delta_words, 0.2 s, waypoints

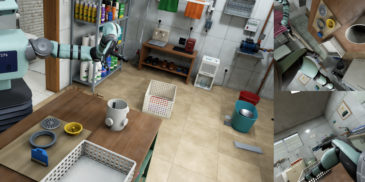R -565 448 599, 93 7 37, 37 -30 -88, 81, tips 13 -10 103, 18 89 104, 3 90 105. L -32 385 960, 68 33 -66, 73 -34 59, 81, tips 13 10 103, 18 -89 104, 3 -89 105. Base. Camera 726, 8 47 88, 99 -16 0

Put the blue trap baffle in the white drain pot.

R left 1 tipaway 0 L left 21 down 46 near 88 tipnear 2 ccw 4 tipleft 32t500500500i500500500 B500500500
